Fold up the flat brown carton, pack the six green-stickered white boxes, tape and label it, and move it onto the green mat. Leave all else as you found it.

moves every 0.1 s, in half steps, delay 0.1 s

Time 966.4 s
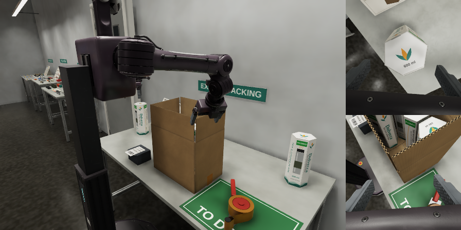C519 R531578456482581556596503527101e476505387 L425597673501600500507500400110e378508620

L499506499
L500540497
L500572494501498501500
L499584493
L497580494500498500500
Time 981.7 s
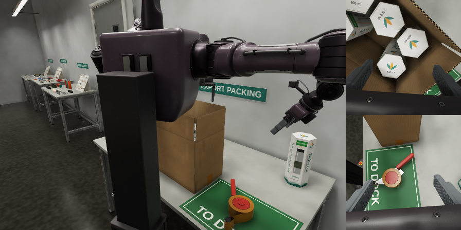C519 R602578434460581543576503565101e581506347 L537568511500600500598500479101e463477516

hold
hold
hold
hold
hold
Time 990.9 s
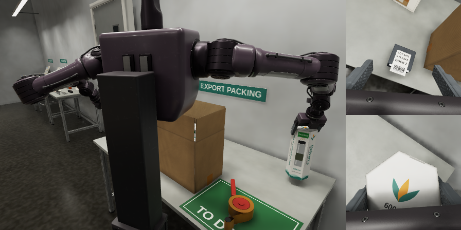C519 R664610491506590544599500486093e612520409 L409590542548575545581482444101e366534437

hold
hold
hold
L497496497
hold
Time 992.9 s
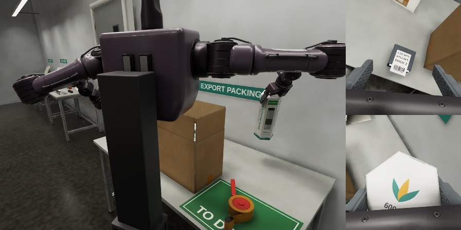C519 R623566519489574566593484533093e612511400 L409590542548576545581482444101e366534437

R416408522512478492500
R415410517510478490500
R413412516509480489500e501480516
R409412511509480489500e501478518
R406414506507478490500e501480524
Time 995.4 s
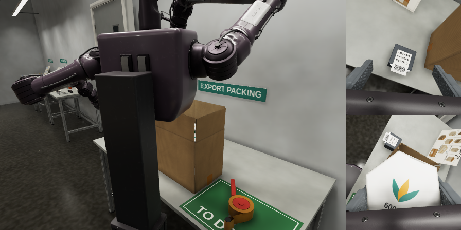C519 R497510496472585545530463588093e586461439 L409590543548576545581482444101e366534437

hold
hold
hold
R502498496
hold
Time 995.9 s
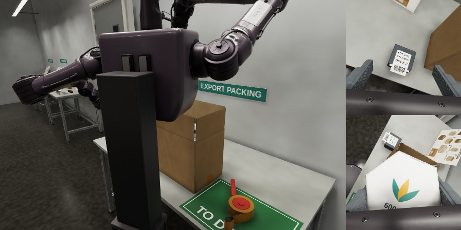C519 R497510496472585545530463588093e586461439 L409590543548575545581482444101e366534437

hold
hold
R502496496
R500514500499500501500
R504544507493498507500
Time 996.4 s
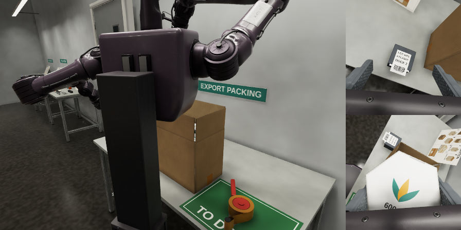C519 R497512496472585544530464588093e587462440 L409590542548576545581482444101e366534437

R509568521483498514500
R517578539473498515500
R518582546468500513500
R510588543471500513500
R503584530477500511500
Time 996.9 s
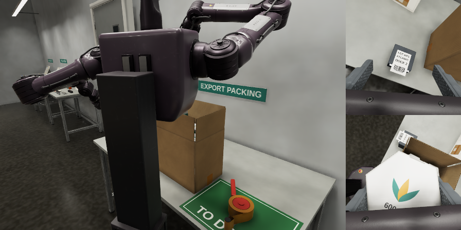C519 R500534507459589522532491594093e591477450 L409590543548576545581482444101e366534438

R502574514484500507500e496536528
R501566504493500504500e498528518
R502562496
R503570494
R504586496
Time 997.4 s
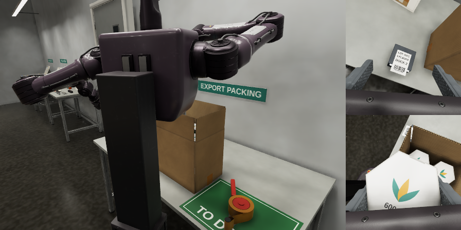C519 R500555510457589516532499595093e592487455 L409590542548575545581482444101e366534437

R506598500
R507604502 L501498499
R507604502
R507602499
R506600497e487550518
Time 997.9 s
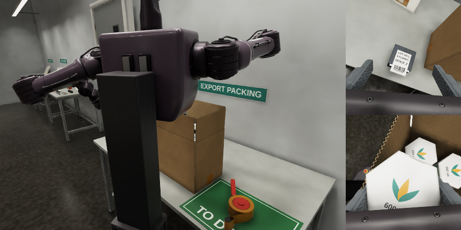C519 R502584512456588515532500595093e592503460 L409590543548576545581482444101e366534437

R504600496e485548519
R502596496e485550517
R502588496e483546516
R502576496e484542512
R502562496
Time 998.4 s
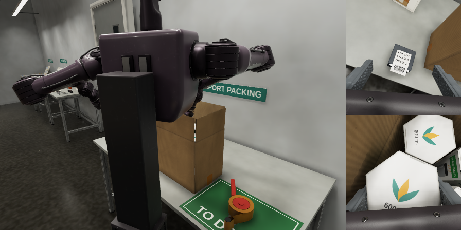C519 R502611512456589515532500595093e589516463 L409590543548576545581482444101e366534437

R503548494
R502528496
R500514497499500499514
R500504497500500500508
hold
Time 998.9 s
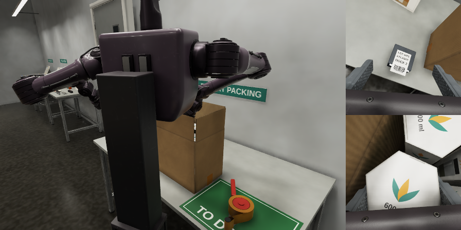C519 R502619511456589515532500595093e587521464 L409590542548576545581482444101e366534437

hold
hold
hold
R500486494
R500466494
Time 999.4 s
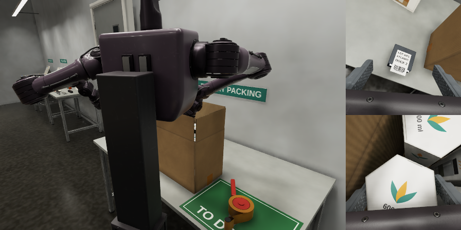C519 R502618512457589515532499595101e587520464 L409590543548576545581482444101e366534437

R502442496
R502420496
R504406499
R507398502
R510392505497500500500
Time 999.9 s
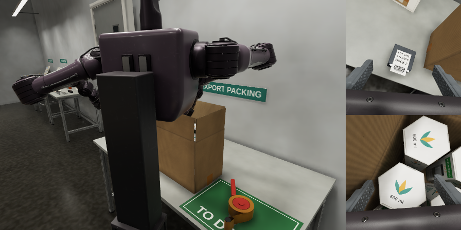C519 R503596512456589516532499595101e591508461 L409590542548575545581482444101e366534437

R510390505
R507392504e506440486
R504392502e499440487
R500416497
R500460494
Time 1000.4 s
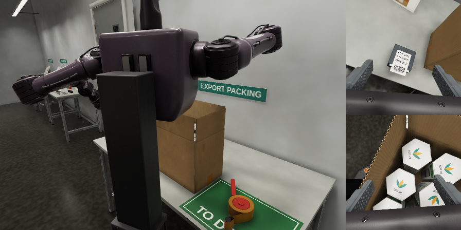C519 R504568513456589515532500595101e593493457 L409590542548576545581482444101e366534437

hold
R501500499
hold
hold
hold
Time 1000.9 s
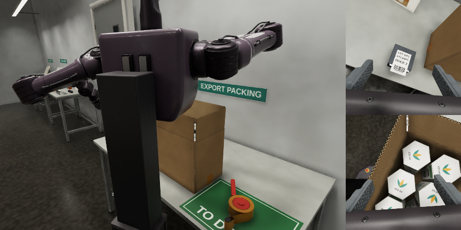C519 R504568513456589514532500595101e593493457 L409590543548576545581482444101e366534437

R502500496
hold
hold
hold
R536478471500500503479 L537476528503518492479
R570460443503500509500 L575456559503538483500e480484607
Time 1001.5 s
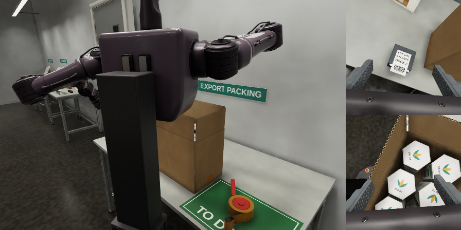C519 R507566511456589514532501595101e595493454 L412588545552574543577480440101e365533441

R574460430502500528500 L591450565503546480500e485474633
R566468427500500550500 L592452559505546479500
R563476424503502558500 L589456556506548475500e502426636
R563480424505506561500 L586462551506552475500e518404642
R563488427508514558500 L580472538506554475500
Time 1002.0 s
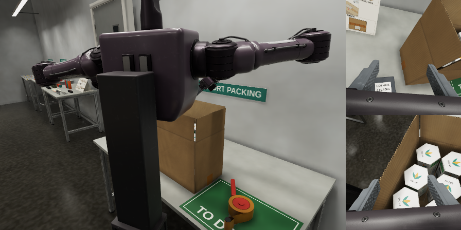C519 R526558493424562518532512594080e613506410 L436576563580558514536471412080e364517478

R566500430511520556500 L576482528505554473500
R567516431514526553500 L568490513506554472500
R564532434516534546500 L564500498506556472500
R551552438516538534500 L556512480505556473500
R534568440513540523500 L548520466505554473500
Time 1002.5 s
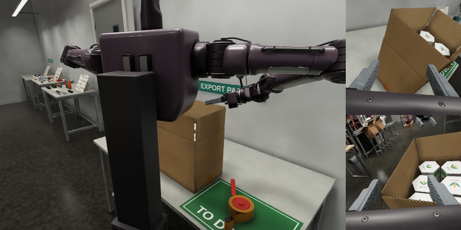C519 R543564475414520547551518584080e603510371 L455575566588537470479473406080e383508509

R509580445512540510500e474492461 L537528452505554473500e541526535
R483586450510536499500e496496493 L526538437505554473500e572542550
R457582458506530492500e519504532 L515550423504556472500
R446576466502522487500e534516556 L514552413504552472500
R461550479499512490500e526520545 L503538439503532483500
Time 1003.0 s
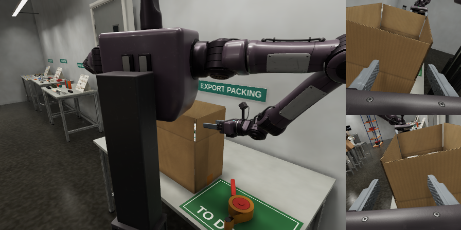C519 R537587463433516572574511566080e603510372 L461587548569518430430489429080e401518521

L499510476502512493500
hold
hold
R497498497
hold
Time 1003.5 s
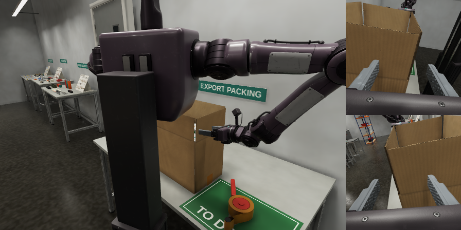C519 R535589462434518573575509565080e604511374 L461589545565517426426492433080e402519521

R499500501 L503498500
R497500503 L504498502
hold
hold
hold
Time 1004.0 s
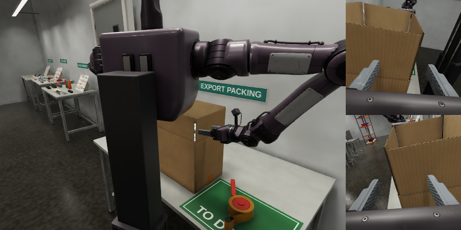C519 R535589463434518573575510565080e605511375 L462589545565517426426492433080e403519521

R486504511 L513502479
R471508527 L527508461
R468512533 L531512460
R472514532e512538541 L528514465
R471514533499502501500 L528514465498498504500
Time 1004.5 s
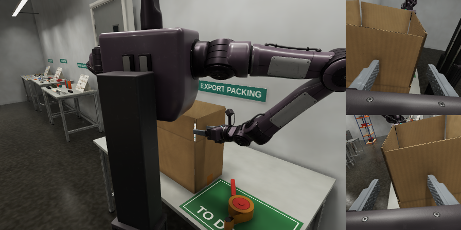C519 R528592469434518573575510565080e608519384 L468591538565517426426492433080e401518521

R468512530496502507500 L528512463496498507500
R472518526494502508500 L525518465494498508500
R477528522493500507500 L524528470491500508500
R483536516491500505500 L516536476491500508500
R490542510490500507500 L507542487491500511500
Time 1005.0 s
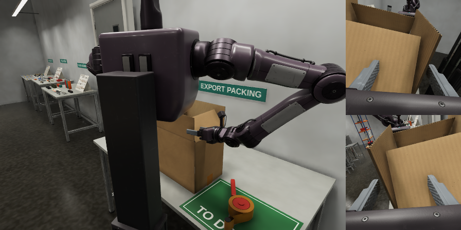C519 R522596476435516574576516563080e609529394 L475596531566516427428486432080e402521521

R497546503488500508500 L499544496493498513500
R500546497487500507500 L494544500493498513500
R503536494484502509500 L493532504491496517500
R504520493480504514500 L496516504485494522500
R506504497468508527500 L500500506475492535500
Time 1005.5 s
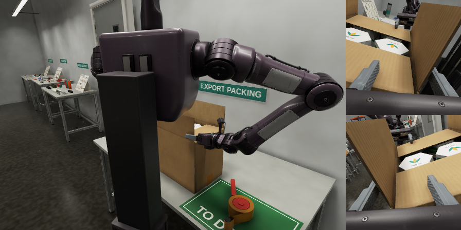C519 R522602478434515574574527561080e608534398 L476602530565515426430474433080e406526522

R510498502456510541494 L503494509463488548494
R515496508449512551500 L510492513454486557500
R518498510445512555484 L514494517449484562483
R522506512445514555500 L518500522447482564500
R525516512445514552472 L518506522449482562490
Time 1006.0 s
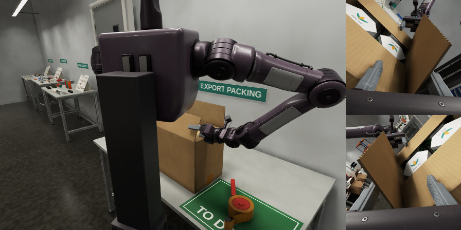C519 R526598483434515574556576534065e609530395 L480598533565516426459426447062e409524523

R520518509448512552500 L519510523452484559490
R522518509452512551490 L516514523453486555482e549522509
R522522509453512547490 L514518520457486551500e552524506
R520522509458512543490 L512518519463486546490
R517524506462510536490 L511520517468488541489
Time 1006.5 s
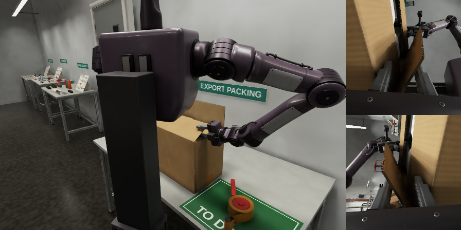C519 R530601486434516573516598493028e608531396 L485601538565516426504402482028e420529525

R515518505469508529497 L508516514474490533500
R511516503481506515500 L505514511487492521500
R508514500491504505503e501500507 L503512509
hold
hold
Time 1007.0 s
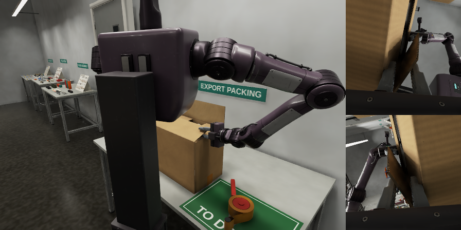C519 R531601487433515573501598480024e608532397 L486602539565516426519402496025e425530526

hold
R507514499496502496500
hold
hold
L497498508509500497500
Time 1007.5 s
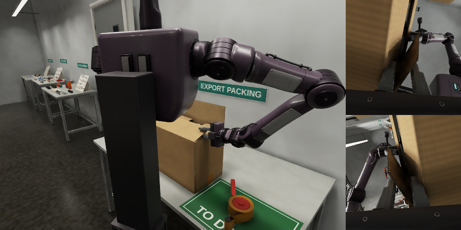C519 R531601487434516573501598480025e608532397 L486602539565516426519402496025e425530526

L493486513517502492509
L485484525521502496500
L481486529527500508518
L486490526540500528500
L495494524554500545510
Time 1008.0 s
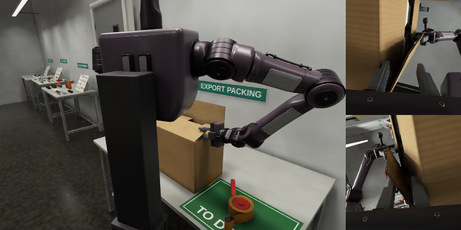C519 R531601487434516573501598480026e609531396 L482599545562538431525407472045e418519527

L505502514557502551500
L508512506554500548500
L510516502541500535500
R509512497 L507514502525500521500
R509502495502500490500 L504510502510500510500
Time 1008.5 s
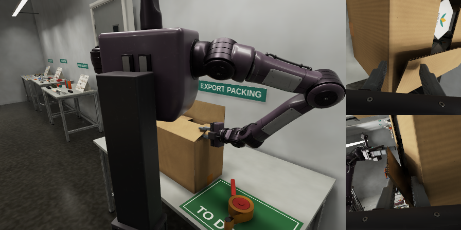C519 R531601487434516573501598480026e608531397 L484601547540581456554441440055e412505526

R513492490505498482500 L501506499503500503500
R522490479499498476500
R526490470492498477500
R532490467482498478500 L500502497
R533482474478496474473 L500506497
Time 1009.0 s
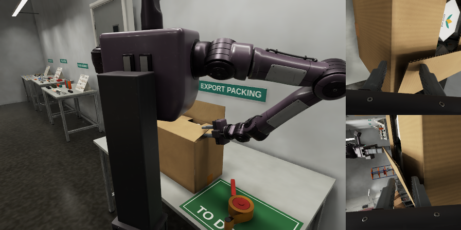C519 R537599482437532571520595475027e609521387 L484602547538582457554442439055e412505526

R526456498490486463500 L500516497
R518432527506476453500 L500526497
R508432550510474455500 L500532497
R501444565508478462500 L497534497
R493450578507480469500 L496532496
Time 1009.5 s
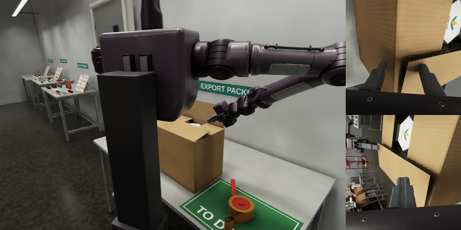C519 R542584490442555561558580483000e609514384 L485607547539582457554442439055e413508526

R490454583505482470500 L495530494
R489454585507482469500 L495520494
R489454585508482471500e512500609
R490458586506484472500e505492613
R493462589505484470500
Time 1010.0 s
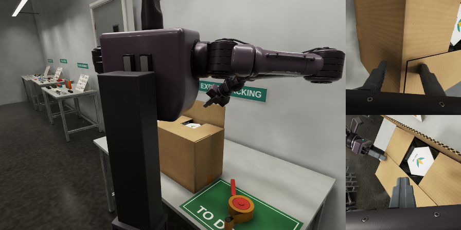C519 R540572514449566555579561500000e612516411 L485610547539581457554442439055e414510526

R496472592506484472500
R500484593508484473500
R506494594506486475500
R509500594505486476500
R502512584505488479500
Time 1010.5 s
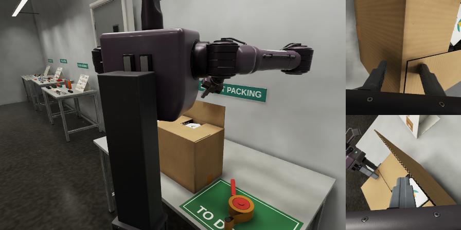C519 R541569541459575552591539516000e606512439 L485610547539581457554442439055e414510526

R492528565505492482500
R482548536505496490500e472512549
R474560511e481522529
R480542497
hold
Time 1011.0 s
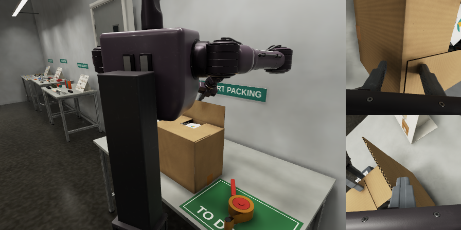C519 R536580551463577552593531521000e600515450 L485610547540581457554442439055e414510526

R499500496500500500500
R500500497
hold
hold
hold
R499498496
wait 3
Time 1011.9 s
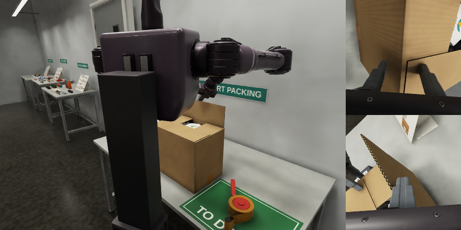C519 R536580550463577552593531521000e600515450 L485610547540581457554442439055e414510526

R481500480
R463502464
R455508455
R453514453
R452524452
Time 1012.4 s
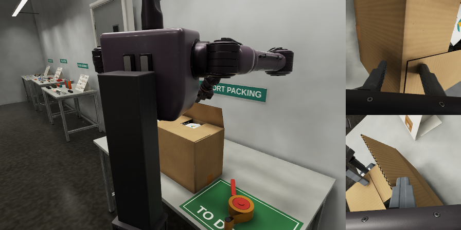C519 R528582543463576553593531520000e601517448 L485610547539581457554441439055e414510526

R452534452
R455542455
R462548459
R470550465
R475552471
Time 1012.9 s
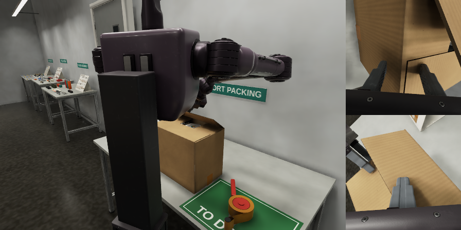C519 R518592534463576553593531520000e600523448 L485610547539581457554442439055e414510526

R482550478
R489544486e491514508
R493538490e493512507
R497530494
R499522496
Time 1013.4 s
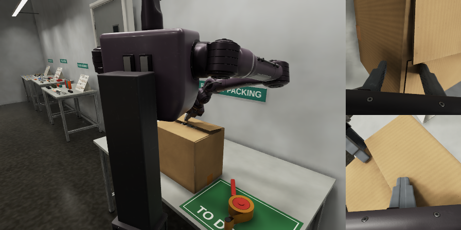C519 R516602531462576553593531521000e599528448 L485610547540581457554442439055e414510526

R500510497 L495504494
R501486499 L493484493
R504460499 L490460490
R513438505 L485438487501502501500
R521428508 L476426484
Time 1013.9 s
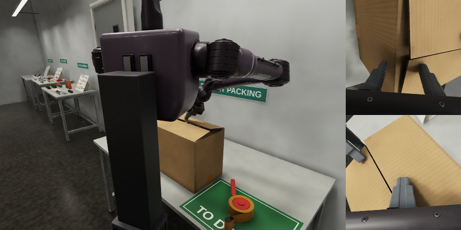C519 R517595532463577552593531521000e600525448 L483602546539582457554442439055e410506525

R535418508 L464418485
R548414504 L452416490
R553420486 L446420510
R550434469 L450432525e493480493
R533462474 L471458519e507494502
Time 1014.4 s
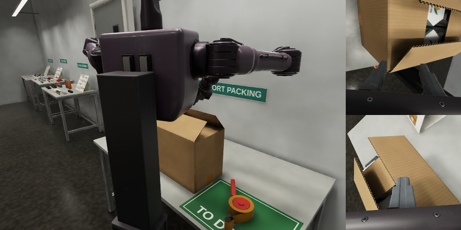C519 R529574530463577552593531521000e606514439 L470581547538582458554443438055e399497519

R513486490
L500498500
hold
hold
hold
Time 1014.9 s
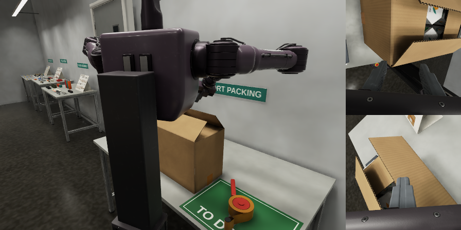C519 R530573530463577552593531521000e607513438 L469580549538582457554443439055e399497519

L499498493
L500498492
R502500496
hold
hold
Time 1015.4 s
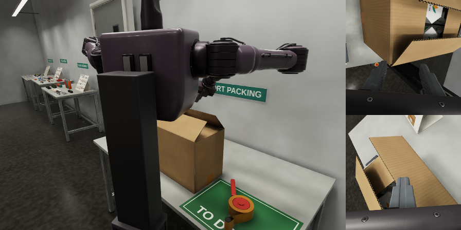C519 R530573529463577552593531521000e607513438 L469580548538582457554443439055e399497519

hold
R520498451491504517540
R541494404482508533540
R554486386478506532540e529490382
R554482386472504523540
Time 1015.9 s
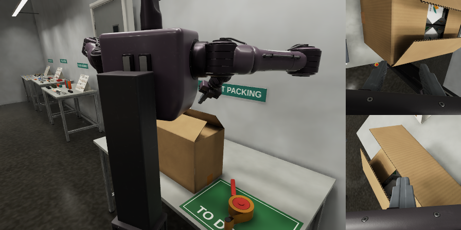C519 R537572514452575545587548512000e612513419 L469580548538582457554442439055e398497519

R551490388468502513540
R550506390465500503540
R548530397462500495540
R548554402461500488526
R544576412464498482500
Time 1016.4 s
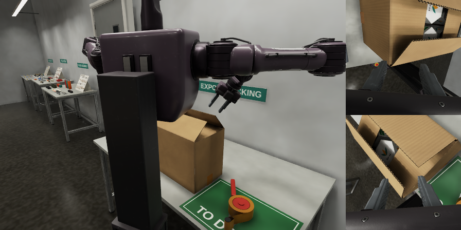C519 R552577485451585520586551494060e612511401 L469580548538582457554443439055e399497519

R540590423468500478500
R535600432471500478500
R530606441475500479500
R526608448478502480500e500520541
R524608455479502478500
